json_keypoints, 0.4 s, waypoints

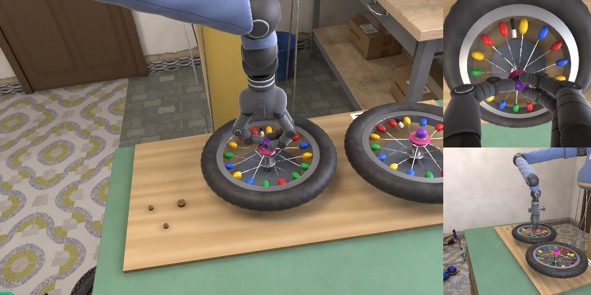R 642 -115 118, 1 0 -100, 33 94 1, 8, tips 0 -15 157, 15 13 159, -15 18 161. Camera 1359 -313 789, -74 9 -67, 22 97 -11
{"arm": {"points": [641.3, -115.2, 237.6, 637.7, -128.1, 117.6, 646.9, -101.5, 117.7], "thumb": [0.0, -15.1, 156.7], "index": [15.2, 12.9, 159.2], "middle": [-15.2, 18.1, 161.4]}}

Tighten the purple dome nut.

{"arm": {"points": [643.2, -115.1, 237.5, 639.8, -123.9, 117.5, 647.5, -105.4, 117.5], "thumb": [0.0, -6.6, 152.6], "index": [15.2, 8.5, 156.6], "middle": [-15.2, 4.1, 154.8]}}
